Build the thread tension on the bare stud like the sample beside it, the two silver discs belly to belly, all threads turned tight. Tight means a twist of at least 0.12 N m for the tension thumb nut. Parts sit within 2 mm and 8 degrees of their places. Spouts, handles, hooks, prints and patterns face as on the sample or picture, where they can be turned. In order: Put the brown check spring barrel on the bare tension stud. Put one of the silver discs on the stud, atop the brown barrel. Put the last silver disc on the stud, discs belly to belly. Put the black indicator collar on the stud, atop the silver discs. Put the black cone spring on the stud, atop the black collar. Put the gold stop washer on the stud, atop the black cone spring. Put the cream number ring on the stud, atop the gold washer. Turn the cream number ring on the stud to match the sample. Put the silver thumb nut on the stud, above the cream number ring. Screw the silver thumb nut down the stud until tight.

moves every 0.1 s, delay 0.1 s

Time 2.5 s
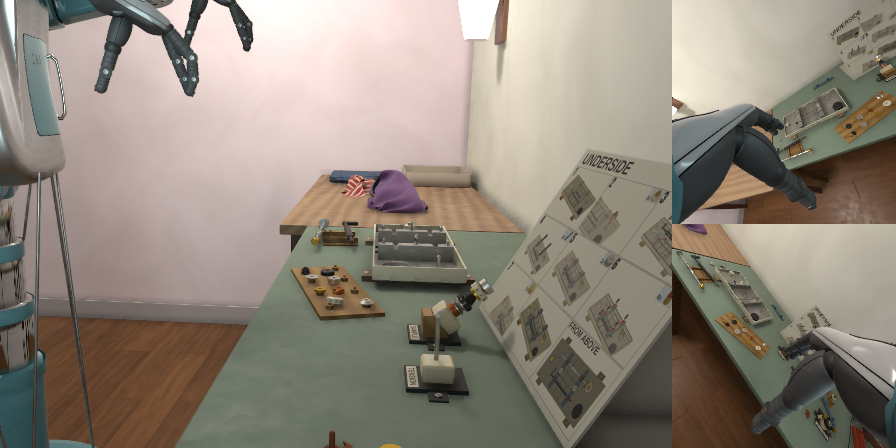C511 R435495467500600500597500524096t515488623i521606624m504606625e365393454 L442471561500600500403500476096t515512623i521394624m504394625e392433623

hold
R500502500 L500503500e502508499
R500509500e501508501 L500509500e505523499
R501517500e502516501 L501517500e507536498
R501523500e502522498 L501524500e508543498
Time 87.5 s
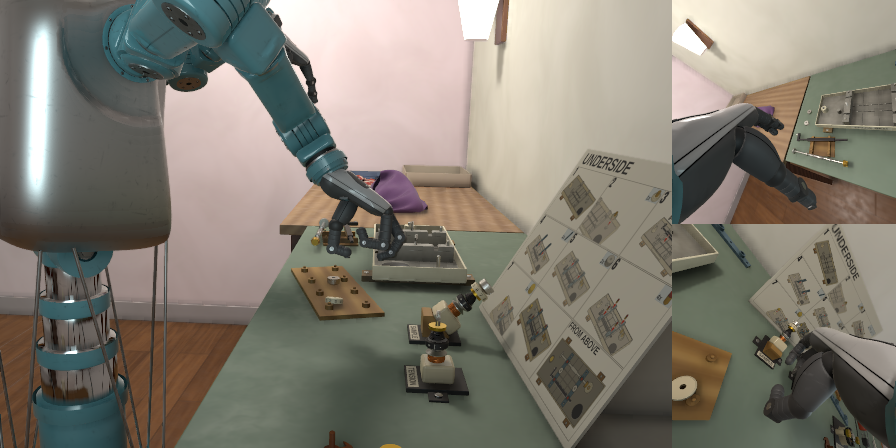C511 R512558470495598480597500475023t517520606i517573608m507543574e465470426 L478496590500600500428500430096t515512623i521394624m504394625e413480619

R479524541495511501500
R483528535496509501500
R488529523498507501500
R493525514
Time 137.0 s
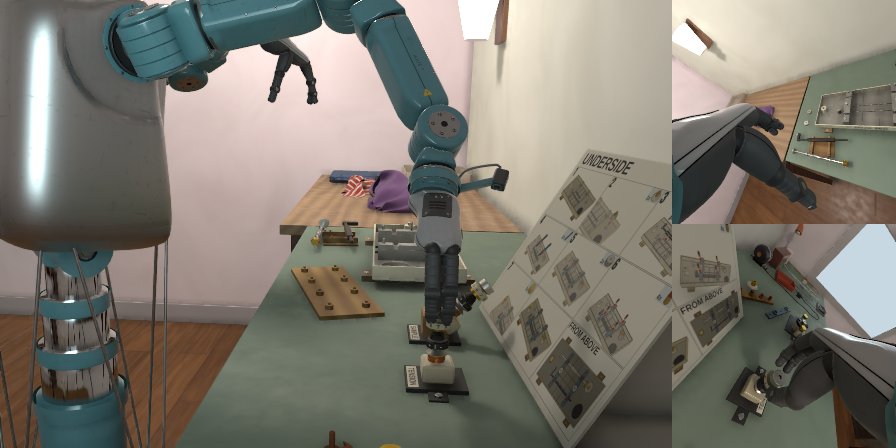C511 R534559423500600500481500402033t515523624i524571625m506571625e505459486 L478496590500600500428500430096t515512623i521394624m504394625e413480619

R498476500500492500500t500485500i500515500m500515500e491473494
R495475500500486500500e488469497
R493476500500483500500
R492479501500483500500
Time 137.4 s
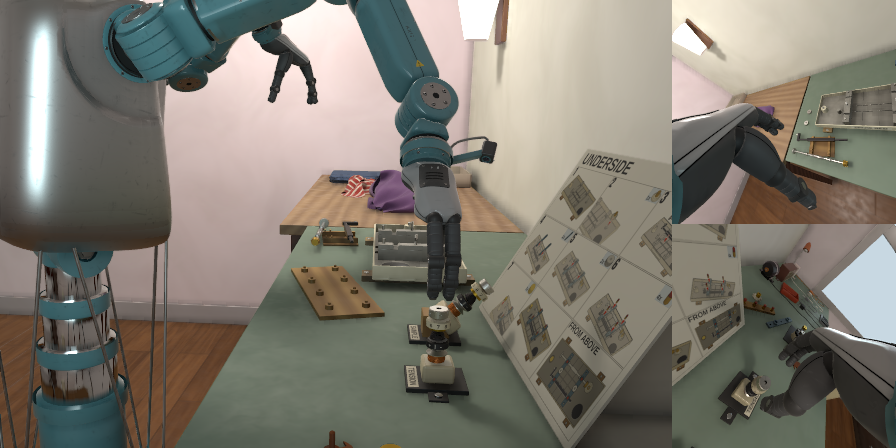C511 R533549423500600500496500400064t515508624i524586625m506586625e501449485 L478496590500600500428500430096t515512623i521394624m504394625e413480619

R490482501500483500500
R488483501500483500500
R487483501500484500500
R487484501500487501500
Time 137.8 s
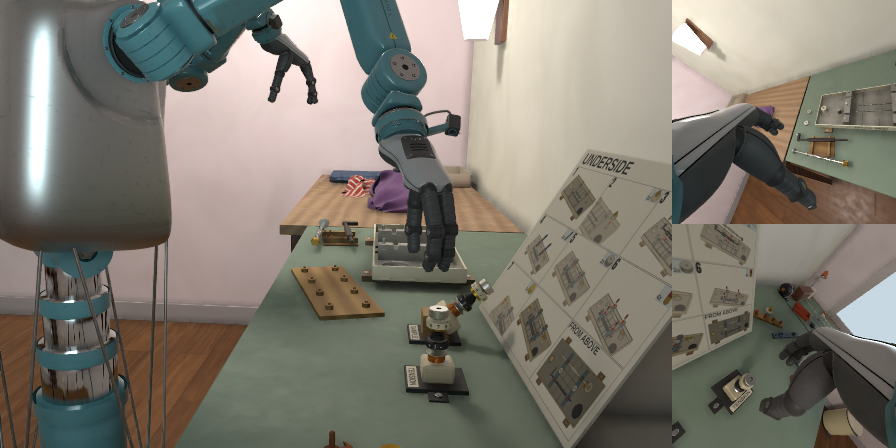C511 R528541423501600500521500402066t515506624i524587625m506587625e497440488 L478496590500600500428500430096t515512623i521394624m504394625e413480619

R490489500501491501500
R494494498501495500500
R497497498e496494494
R499498499e497496496
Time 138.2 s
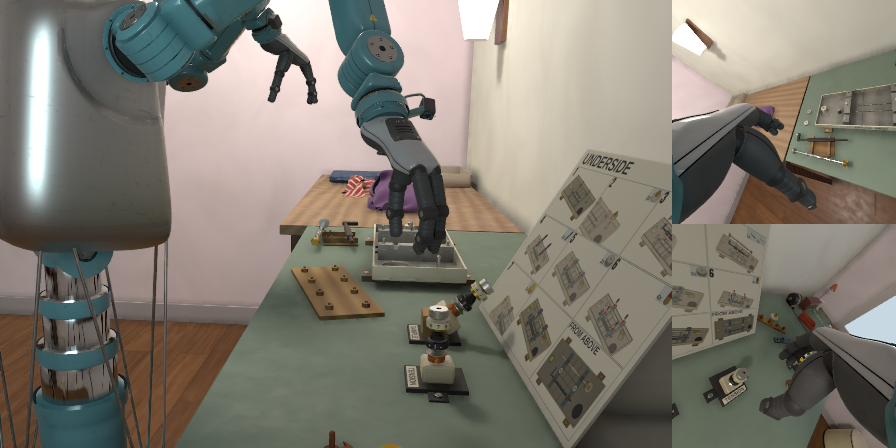C511 R524537423500600501532501405066t515506624i524587625m506587625e494435488 L478496590500600500428500430096t515512623i521394624m504394625e413480619

Re499498498
hold
hold
hold
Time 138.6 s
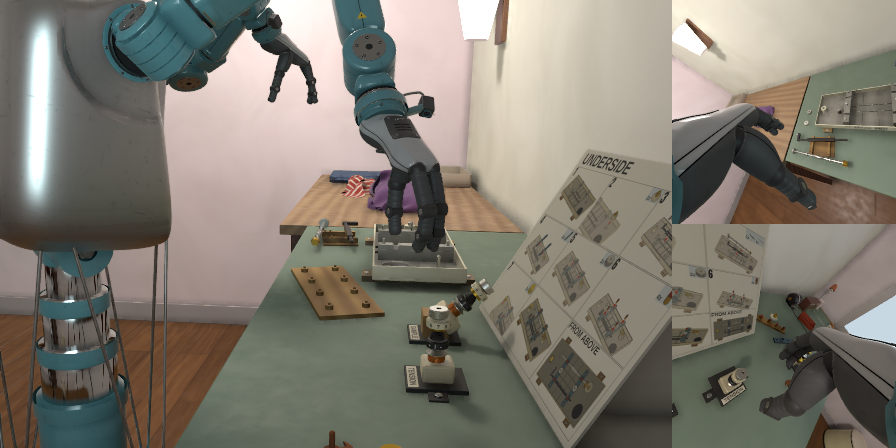C511 R524536423500600501532501405066t515506624i524587625m506587625e494434487 L478496590500600500428500430096t515512623i521394624m504394625e413480619

hold
hold
hold
hold
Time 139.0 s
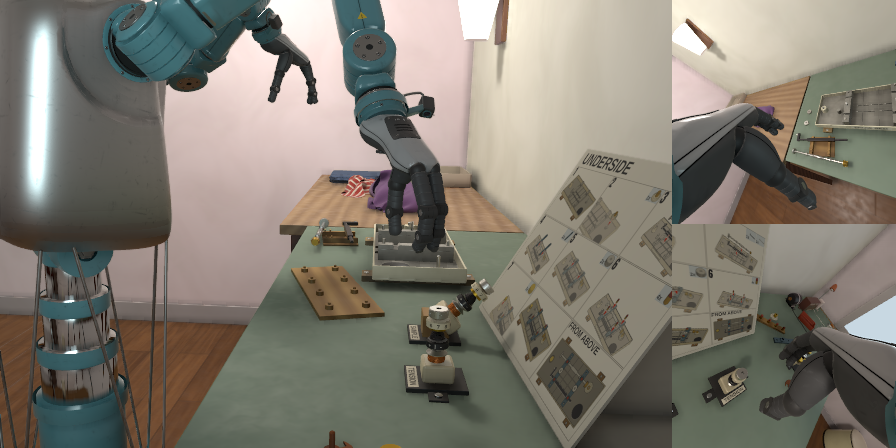C511 R524536423500600501532501405066t515506624i524587625m506587625e494434488 L478496590500600500428500430096t515512623i521394624m504394625e413480619

hold
hold
hold
hold
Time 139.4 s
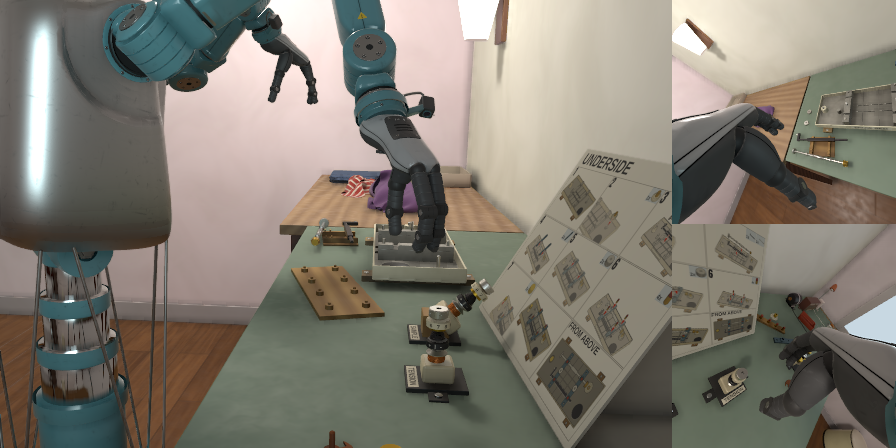C511 R524536423500600501532501405066t515506624i524587625m506587625e494434488 L478496590500600500428500430096t515512623i521394624m504394625e413480619

done
